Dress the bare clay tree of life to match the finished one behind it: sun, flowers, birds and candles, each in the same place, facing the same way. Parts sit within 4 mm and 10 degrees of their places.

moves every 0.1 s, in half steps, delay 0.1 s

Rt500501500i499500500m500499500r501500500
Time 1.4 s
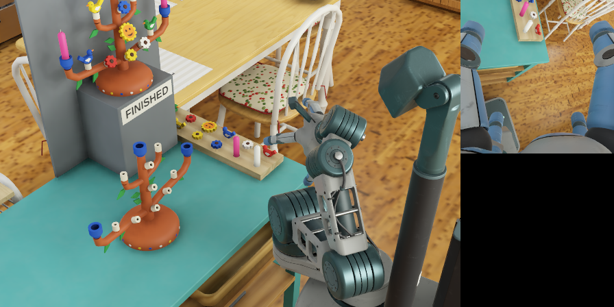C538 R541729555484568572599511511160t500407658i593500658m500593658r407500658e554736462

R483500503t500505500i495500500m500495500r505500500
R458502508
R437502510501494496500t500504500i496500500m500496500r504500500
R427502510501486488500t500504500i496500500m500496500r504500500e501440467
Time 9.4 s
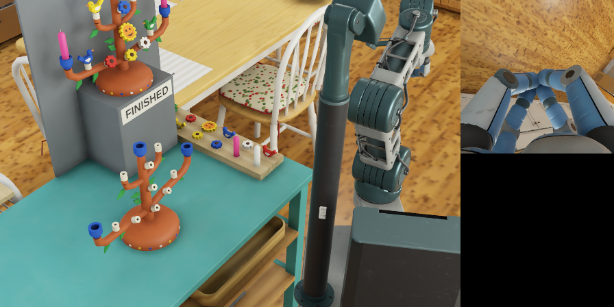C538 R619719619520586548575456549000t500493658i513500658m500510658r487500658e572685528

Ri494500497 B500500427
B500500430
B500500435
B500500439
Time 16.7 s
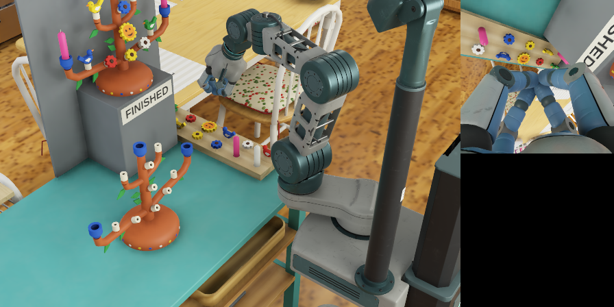C538 R483739629469588536448453571000t500490657i515500657m500506658r485500657e547679550

R474550516510468482500
R475548515510468482500t500503499
R475546515511468484500
R476546513511468484500
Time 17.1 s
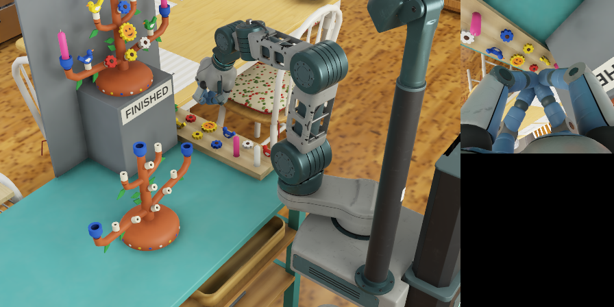C538 R477750633472589535427456553000t500490657i515500657m500506658r485500657e542678557

R476546513511468484500r504500499
R477548516511468484500
R477548516510468482500
R476550513510468482500
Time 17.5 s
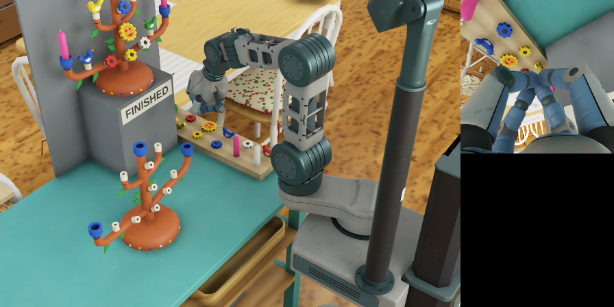C538 R473760636475590535412463530000t500490657i515500657m500506658r485500657e535678564

R476552513511470484500
R475554515511470484500
R477556516510468482500
R477562516509468484500
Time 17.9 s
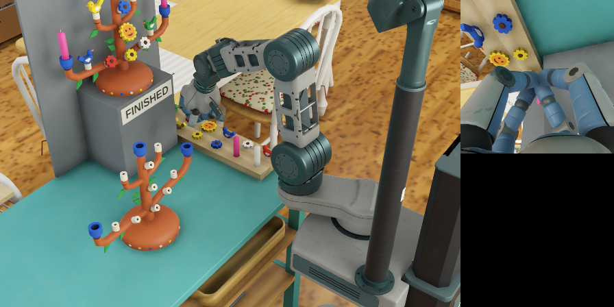C538 R467771639478590537404474506000t500490657i515500657m500506658r485500657e526680572

R478564514507472486500
R482556509506478487500
R488542506506484492500
R495522504
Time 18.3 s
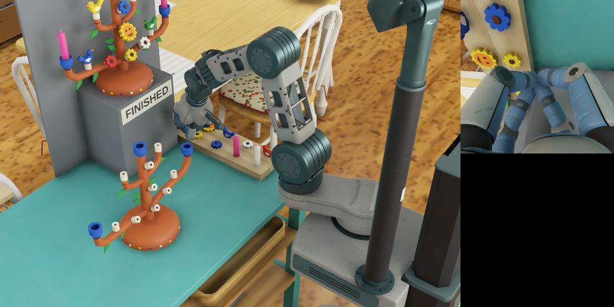C538 R463784642481591537402485487000t500490657i515500657m500506658r485500657e518683579

R499506502501498498500
R500500500
hold
R499502502499500502500r503500498
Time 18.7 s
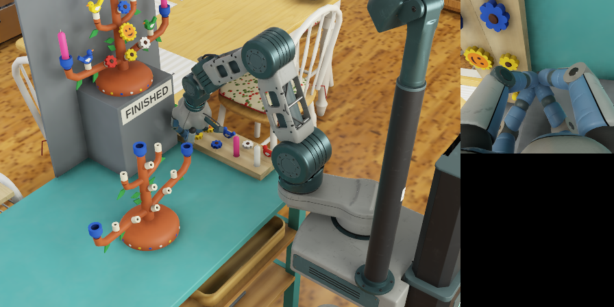C538 R463786642481591538402486484000t500490657i515500657m500506658r485500657e518683579

R494518508497500501500
R490536515494500501500
R487546515494500501500
R491542513494500501500
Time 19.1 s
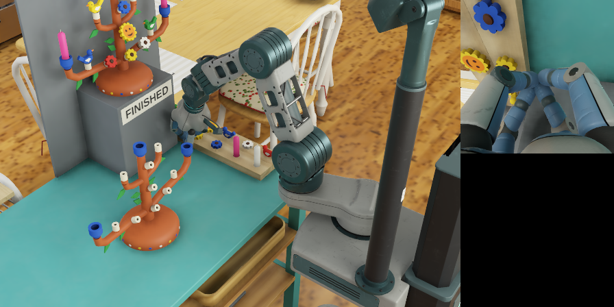C538 R461791644481592535402485485000t500490657i515500657m500506658r485500657e514686584

R495534507
R502528504
R511518502
R517508504
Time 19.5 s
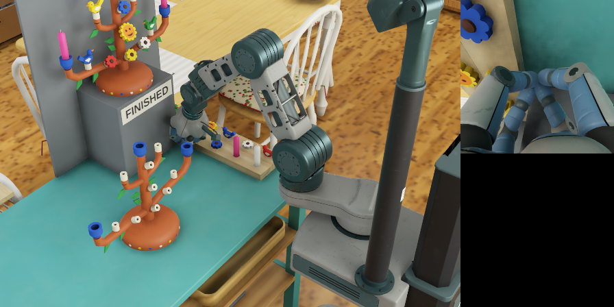C538 R461798645480592533402485485000t500490657i515500657m500506658r485500657e512688588

R521502505
R525502505t500503498i494500497m500494496r506500497
R529502508t500506497i489500495m500489494r511500496
R530502506t500507496i487500494m500487492r513500494
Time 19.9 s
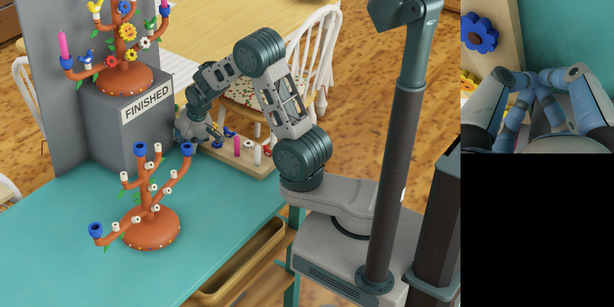C538 R464799646480592534402484484000t500491656i514500657m500506657r486500656e514687588

R528502505
R528500505i487500494
R527500507r512500494
R525500505
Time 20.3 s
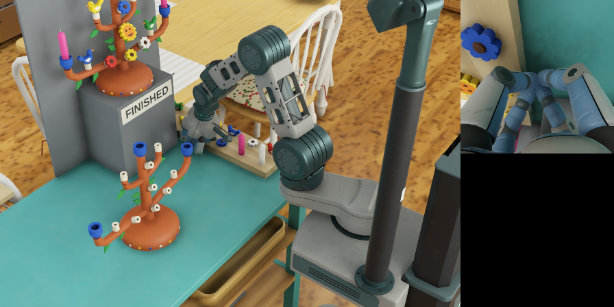C538 R469799647480592534402484484000t500492656i513500657m500506657r487500657e517686589

hold
Ri487500494r513500494
R503500502
hold
R503498502t500506497m500488493
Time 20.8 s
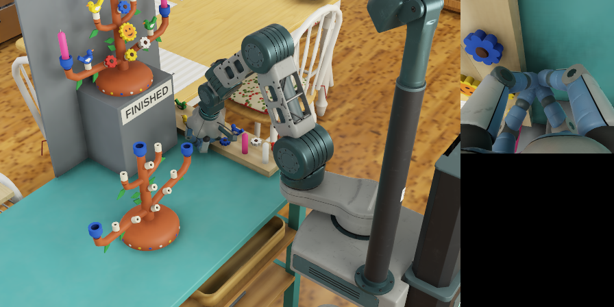C538 R472799647480592533402484485000t500492656i513500657m500506657r487500657e518686589

R501486496t500499499i495500496m500497496r505500496
R495472489t500487501i509500500m500513500r491500500
R491460482t500478501i518500500m500523500r482500500
R491450482498500499500i518500501r482500501
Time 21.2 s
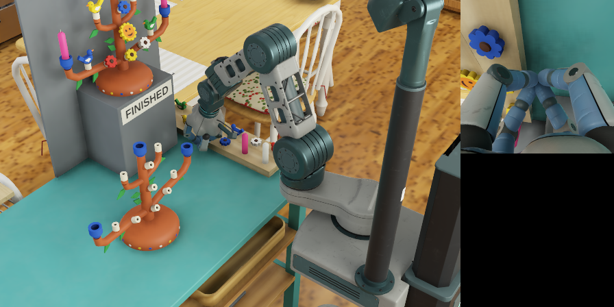C538 R471793645480592534402485485016t500480657i519500657m500516657r481500657e520684585

R505430496493500495500t500487501m500517501
R520418516488500492500t500495500
R528434544479500485500
R527464563471500482500m500502500
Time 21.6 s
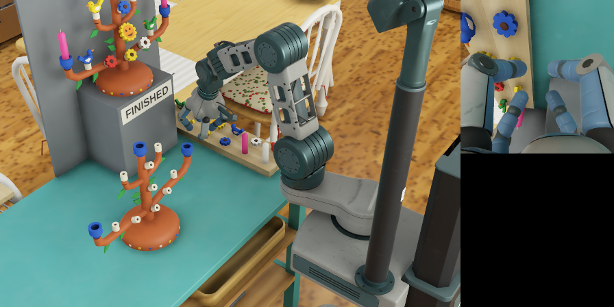C538 R474779647486596526402489486045t500468657i532500658m500532658r468500658e525682584

R517498567466500482500
R506522558468500483500
R495534538473500486500
R491536523482500490500
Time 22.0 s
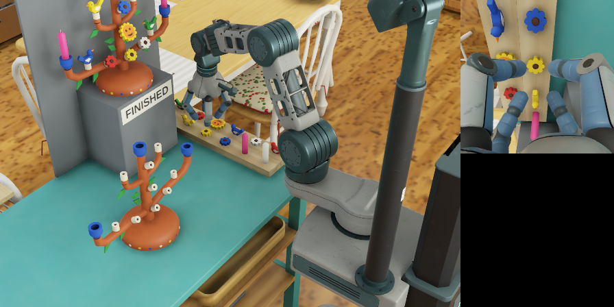C538 R476781658498600504401499488046t500468657i532500658m500533658r468500658e519690603

R495524511491500496500
hold
hold
hold
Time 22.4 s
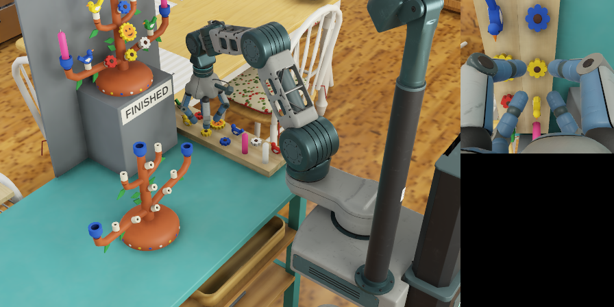C538 R476784659500600500401500488046t500468657i532500658m500533658r468500658e518693607

R500516500
R501534498
R503542499500502500500
R502542501
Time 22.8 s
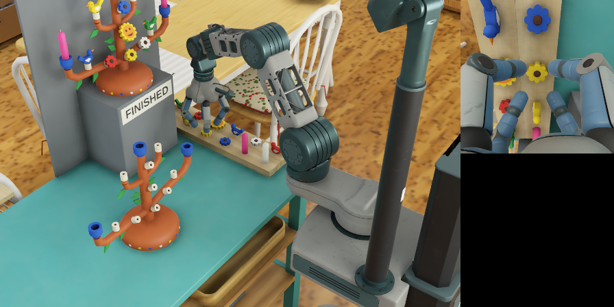C538 R476790659500600499401500488046t500468657i532500658m500533658r468500658e517695608

R500532500
R500520500
R500508500
hold
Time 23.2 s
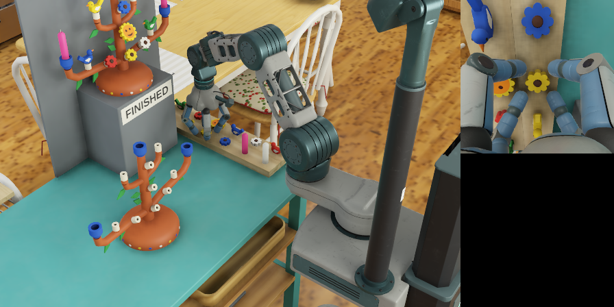C538 R476795659500600500401500489046t500468657i532500658m500533658r468500658e516696610

hold
Rt500505500i494500500m500494500r505500500
hold
Rt500505500i494500500m500494500r505500500
Rt500505500i494500500m500494500r505500500
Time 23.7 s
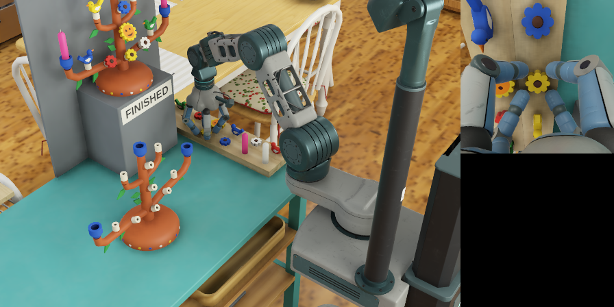C538 R476795659500600500401500489036t500472657i527500658m500528658r472500658e516696610

Rt500505500i494500500m500494500r505500500
Rt500505500i494500500m500494500r505500500
Rt500501500i498500500m500498500r501500500
Rt500503498i494500497m500494497r506500497
Rt500506497i489500495m500489495r510500495
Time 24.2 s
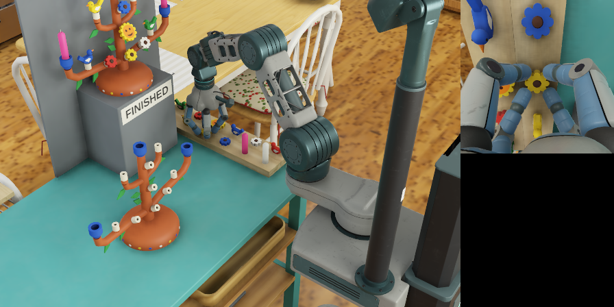C538 R476795659500600500401500489028t500477657i523500658m500524658r476500657e516696610

Rt500508496i486500493m500486493r513500494
Ri487500494m500487494
R500496500
R500490500
R500484500
R500480500
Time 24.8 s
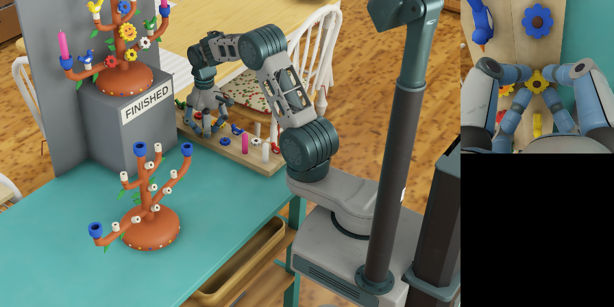C538 R476794659500600500401500489027t500477657i522500658m500523658r476500657e516696609

R500472500
R501464496502502501500
R503456485503506502500
R505448475503510502500
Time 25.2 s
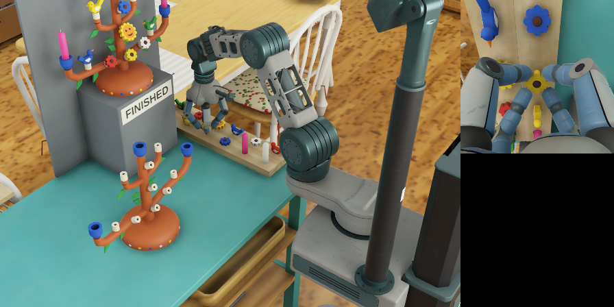C538 R476787659499600501401499490027t500477657i522500658m500523658r476500657e518692606

R508436460504516505500e520462439
R509426445507520507500e528456420
R508420432510524510500
R510420429510528510500
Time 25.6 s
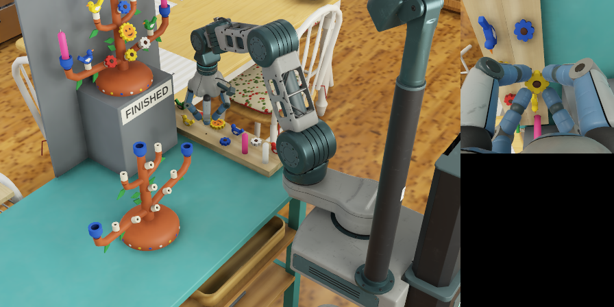C538 R477773649495600506400495502027t500477657i522500658m500523658r476500657e525683590

R508426425511530512500
R505432423510530514500
R505446433508526513500
R502462451506520509500
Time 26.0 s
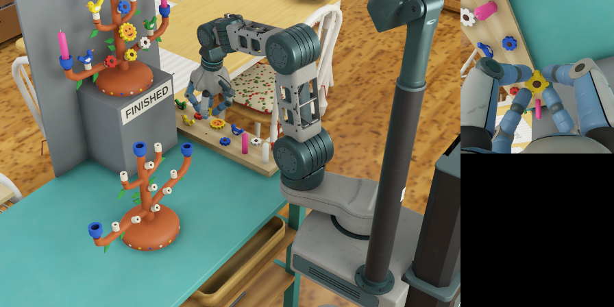C538 R479758634487598516404483522027t500477657i522500658m500523658r476500657e535678569

R501480474504512505500
hold
R500500500
hold
